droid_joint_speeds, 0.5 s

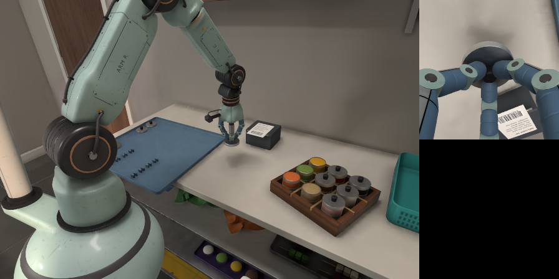R joints 20 29 107 13 33 -53, 477 -149 126, 12 5 -99, 91 39 13, 10, tips 0 -12 146, 11 6 146, -12 7 146. Torso joints 307. Base. Camera -316 -475 605, 77 41 -49, 44 -90 -6

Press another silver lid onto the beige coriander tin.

[0.50, 0.07, -0.09, 0.11, 0.11, -0.57, 1.00, 0.000, 0.000, 0.000, 0.000, 0.000, 0.000, 0.000, 0.000, 0.000, 0.000, 0.000, 0.000, 0.000]
